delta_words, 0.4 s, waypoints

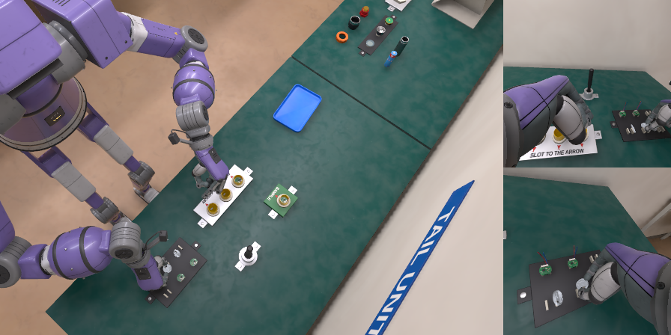R -195 1102 127, 16 94 29, 15 27 -95, 8, tips 15 31 124, 16 64 125, 7 43 67, -10 40 60. L -83 991 316, -29 78 -55, -88 0 48, 0, tips 21 -44 81, 17 -48 124, 6 -43 75, -10 -40 66. Base. Camera 1128, 4 93 37, 100 -5 0

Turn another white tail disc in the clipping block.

R down 1 away 1 tipaway 0 close 1i500500500m500501499r500500499 L right 0t500500500i500500500m500501500r500500500 B500500500
